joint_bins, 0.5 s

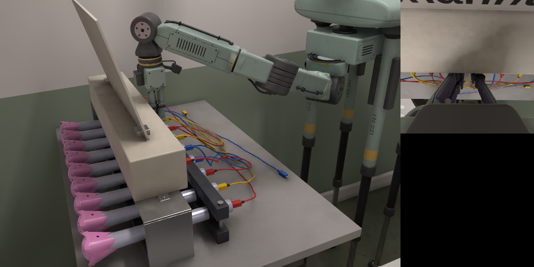R joints -22 110 77 60 -102 -111 -33, 817 -110 179, -1 0 -100, -18 -98 0, 12. Torso joints 592. Base. Camera 1235 771 600, -48 -75 -45, -83 56 -4

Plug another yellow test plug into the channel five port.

127 128 127 130 128 128 127 49 128 128 128 128
